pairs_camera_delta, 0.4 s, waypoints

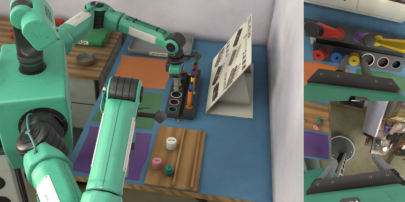R -80 146 1170, -8 80 59, 16 60 -79, 110. L 112 -68 1941, 8 81 59, -19 59 -79, 38. Base. Camera 1158, 0 -80 -60

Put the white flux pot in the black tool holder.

R: position x=+0 y=+0 z=+0 rotation rx=+0.1 ry=+0.0 rz=+0.0 | L: position x=-3 y=-23 z=-32 rotation rx=+0.5 ry=-0.3 rz=-2.0
